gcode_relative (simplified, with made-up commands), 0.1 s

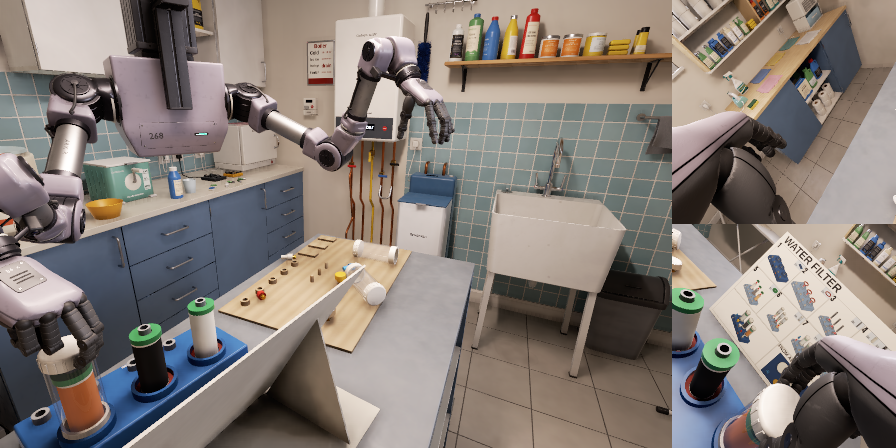R 639 -317 180, 0 0 -100, 77 64 0, 49, tips 14 13 124, 23 76 125, 5 77 125, -11 40 62, -27 38 56. L 592 425 424, 0 0 -100, -100 0 0, 96, tips 15 12 123, 26 -105 124, 5 -106 125, -16 -106 122, -40 -102 103. Base. Camera 1157 -263 496, -75 58 -33, 61 79 1

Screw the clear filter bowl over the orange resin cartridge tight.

T1 G91 G1 X0.6 Y-0.6 Z-0.5 A0.0 B0.0 C-9.3 S34.1
T1 M100 (ring) 0.0 0.5 -1.2
